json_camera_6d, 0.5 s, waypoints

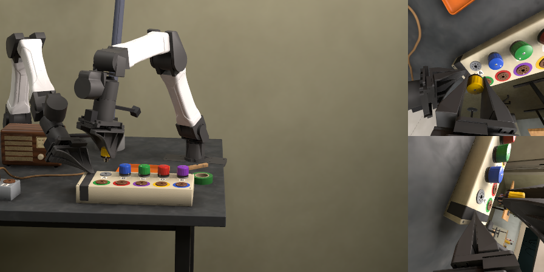R -306 93 1841, 50 72 -49, 50 -70 -52, 0. L -254 45 1827, -18 97 13, 73 22 -65, 31. Camera 618, 2 -97 -25
{"right": {"position": [-0.306, 0.093, 1.841], "rotation": [0.708, -0.015, 0.706, 0.500, -0.696, -0.515], "gripper": 0.000}, "left": {"position": [-0.254, 0.045, 1.827], "rotation": [0.661, 0.023, 0.750, 0.728, 0.222, -0.648], "gripper": 0.031}}

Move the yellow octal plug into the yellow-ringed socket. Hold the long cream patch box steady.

{"right": {"position": [-0.306, 0.093, 1.841], "rotation": [0.708, -0.014, 0.706, 0.500, -0.695, -0.516], "gripper": 0.000}, "left": {"position": [-0.206, 0.051, 1.805], "rotation": [0.227, -0.078, 0.971, 0.970, 0.107, -0.218], "gripper": 0.026}}
